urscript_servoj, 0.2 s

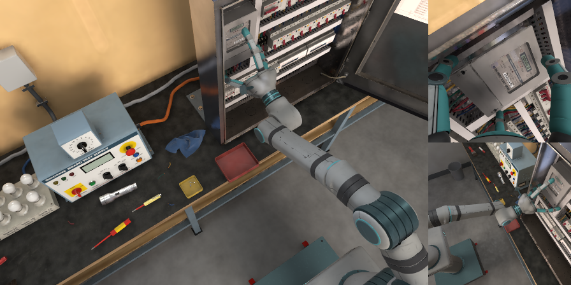R joints 0 2 51 66 0 -43 60, 855 -68 1250, 97 0 26, -13 -87 48, 184, tips 0 -105 179, 91 53 179, -91 53 179. Camera 231 382 2040, 42 -21 -88, -53 -85 -4
servoj([-0.0001, 0.0279, 0.8933, 1.1438, 0.0018, -0.7566, 1.0502])
rq_move(0)
set_thumb([0.000, -0.105, 0.179])
set_index([0.091, 0.053, 0.179])
set_middle([-0.091, 0.053, 0.179])

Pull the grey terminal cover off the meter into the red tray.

rq_move(38)
set_thumb([0.000, -0.088, 0.184])
set_index([0.073, 0.043, 0.184])
set_middle([-0.074, 0.043, 0.184])
